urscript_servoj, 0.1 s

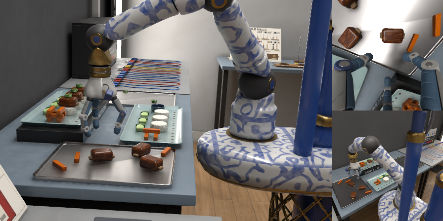R joints -52 36 -46 96 29 62 2, 511 159 75, -2 1 -100, 100 -10 -2, 76, tips 0 -46 147, 39 23 147, -40 23 147. Torso joints 499. Base. Camera 305 1345 450, 2 -97 -26, -100 -3 5
servoj([-0.9029, 0.6320, -0.8010, 1.6675, 0.5128, 1.0773, 0.0393])
rq_move(119)
set_thumb([0.000, -0.046, 0.147])
set_index([0.039, 0.023, 0.147])
set_middle([-0.040, 0.023, 0.147])
set_torso([0.499])
set_base([0.000, 0.000, 0.0000])

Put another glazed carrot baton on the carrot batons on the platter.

servoj([-0.9086, 0.7427, -0.8358, 1.5123, 0.5950, 1.1557, 0.3901])
set_index([0.040, 0.023, 0.147])
